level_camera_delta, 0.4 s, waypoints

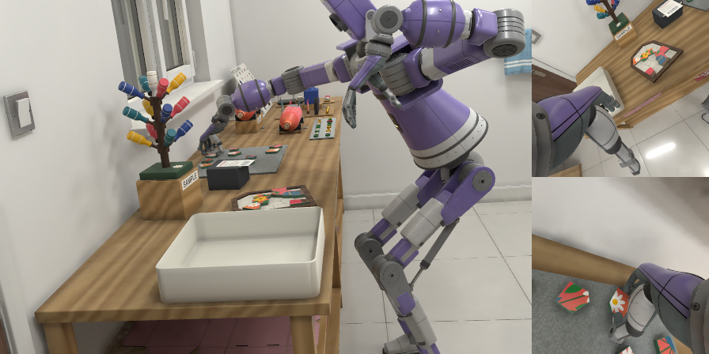R -273 551 2338, 8 100 -5, -84 10 53, 26, tips 16 19 107, 16 75 108, 6 44 74, -10 40 66. L 240 276 1454, 29 94 -15, 95 -30 -3, 96, tips 15 12 123, 21 -106 124, 4 -106 125, -12 -107 122. Base. Camera 560, -3 27 96, 99 11 0

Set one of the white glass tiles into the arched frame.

R500489499500500500484t501507499i501493498m500500495r500500495 L500500500 B500500500
